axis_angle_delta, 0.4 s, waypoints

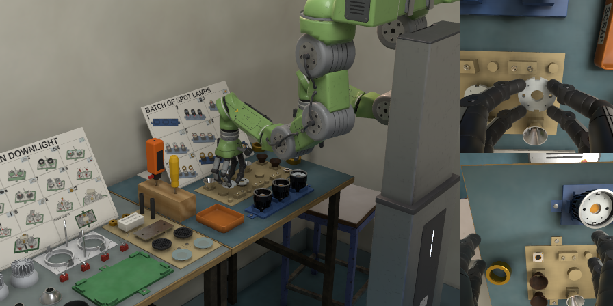R 392 -185 115, 0 0 -100, 0 100 0, 126, tips 18 -74 146, 18 74 147, -18 74 147, -18 -74 147. L 490 98 65, 1 0 -100, 0 100 0, 23, tips 19 19 146, 18 -20 147, -18 -20 146, -18 21 147. Base. Camera -807 1560 995, 61 -69 -39, -75 -66 0

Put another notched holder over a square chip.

right position: -0.1 0.0 0.1; rotation: -0.85 -0.41 -0.33 0.1; thumb: 0.0 0.0 0.0; index: 0.0 0.0 0.0; middle: 0.0 0.0 0.0; ring: 0.0 0.0 0.0
left position: -10.3 -0.1 3.6; rotation: 0.12 0.98 -0.13 0.4; gripper: 0.9; thumb: 0.0 -0.6 -0.2; index: 0.0 1.1 -0.3; middle: 0.0 1.0 -0.3; ring: 0.0 -1.2 -0.3
base: 0.0 0.0 0.0
